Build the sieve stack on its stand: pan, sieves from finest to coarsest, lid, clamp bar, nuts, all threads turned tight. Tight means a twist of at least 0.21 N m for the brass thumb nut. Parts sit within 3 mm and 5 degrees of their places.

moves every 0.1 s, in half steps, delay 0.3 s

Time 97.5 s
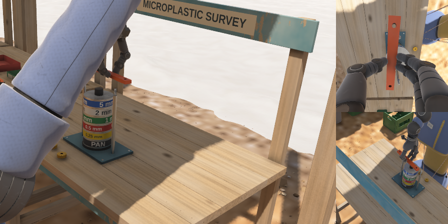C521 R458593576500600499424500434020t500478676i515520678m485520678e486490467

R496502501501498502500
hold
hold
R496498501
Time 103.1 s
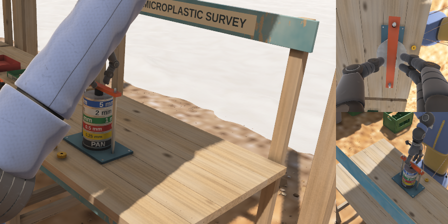C521 R449601575499600500431500427039t500469676i515530678m485530678e487493470

R459482489502462499500e474480491
R453492488500454500500e476482492
R451502487500448500500e477488498
R448516487500444500500e482494502
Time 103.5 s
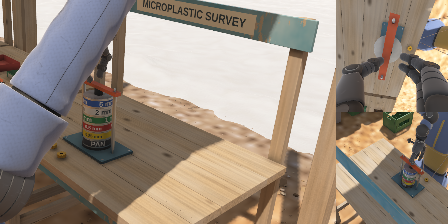C521 R443597573500600500448501414039t500469676i515530678m485530678e482488468

R448528487500440500500e486496507
R453538488500440500500e489500512
R456544489498440501500e490504514
R459550489498440501500e491508516
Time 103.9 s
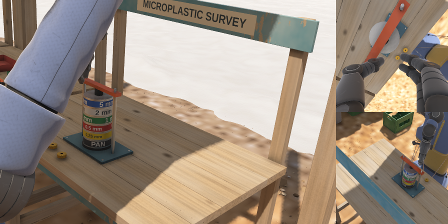C521 R434599571501600500481500402039t500469676i515530678m485530678e477486468

R463554491500440500500e492508517
R466556492501440502500e492510520
R469562490501440502500
R473566492500440500500
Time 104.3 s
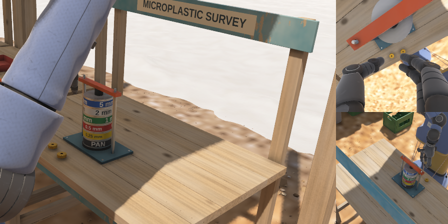C521 R424610569501600500530500405039t500469676i515530678m485530678e472486472

R473570492500440500500
R472572495500440500500
R474574493501440502500
R477572494501442502500e482518534
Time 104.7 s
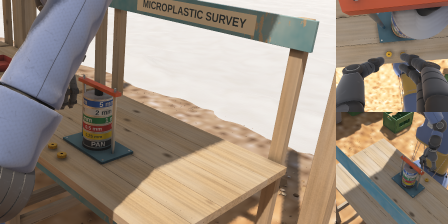C521 R419624567501600500568499427039t500469676i515530678m485530678e468488477

R478570493500446500500
R479562495500454500500
R482552495500460500500
R488540496500468500500
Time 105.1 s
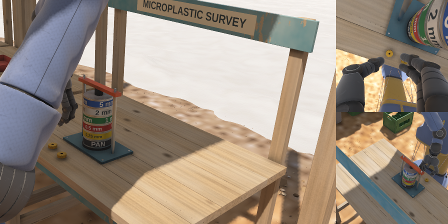C521 R415638566500600500590500457039t500469676i515530678m485530678e465490482

R489530498503476501500
R491520497501484502500
R493512497500490500500
R496506501
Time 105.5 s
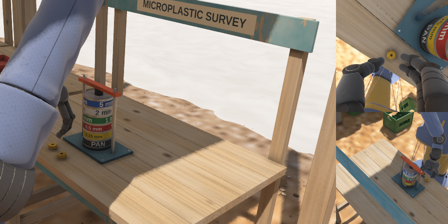C521 R412649565500600500599500485039t500469676i515530678m485530678e460494489

hold
hold
hold
hold
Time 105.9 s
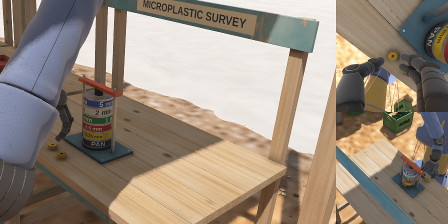C521 R411651565500600500599500489039t500469676i515530678m485530678e459495490

R498502501
R498510501
R499520503
R501528502
R501532502
R498530501e520528523
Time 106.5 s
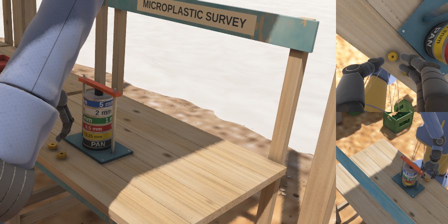C521 R411652565500600500599500489039t500469676i515530678m485530678e459496492

R497524499e529532522
R497516499e531528518
R498510501e521518510
hold
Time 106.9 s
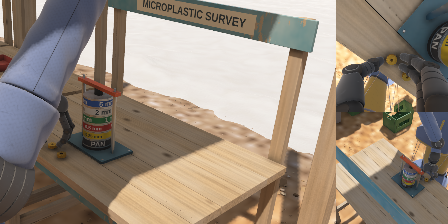C521 R411659566500600500599500489039t500469676i515530678m485530678e462501496

R497502499
hold
hold
Rt500504500i500496500m500496500
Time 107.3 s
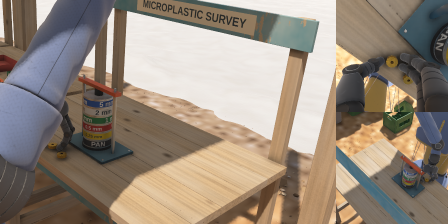C521 R412660566500600500599500489039t500469676i515530678m485530678e464503497

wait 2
Rt500505500i500496500m500496500
Ri500496500m500496500
Rt500505500m500496500
Rt500505500i500496500m500496500
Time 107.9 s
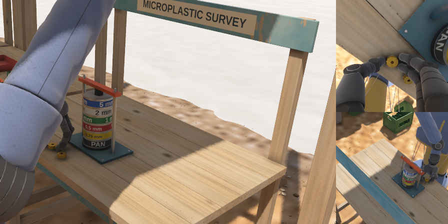C521 R411660566500600500599500489032t500471676i515526678m485526678e464503497

Rt500505500i500496500m500496500
Rt500505500m500496500
Rt500500499i500496500m500501500
Ri500496501
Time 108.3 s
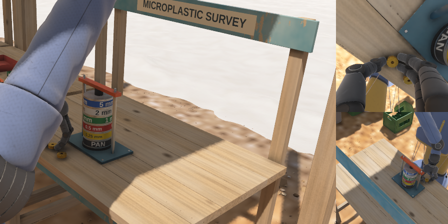C521 R411660566500600500599500489025t500475677i515522678m485523678e464503497

Rt500504499i500499500m500498499
Rt500509498i500498499m500495499
Rt500514497i500495498m500491498
Rt500513496i500493497m500490497
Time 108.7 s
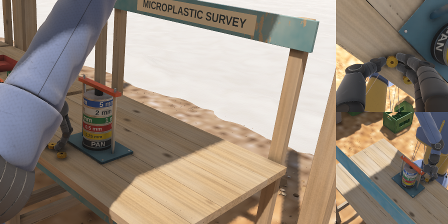C521 R412660566500600500599500489024t500474676i515519678m485522678e464503497

hold
Ri500492497
hold
hold
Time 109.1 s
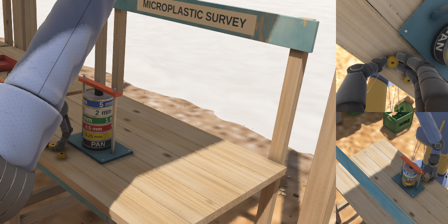C521 R411660566500600500599500489020t500477676i515519677m485522678e464503497

R499496498
R499488498
R497474499
R497458499
R497444499
R497432499
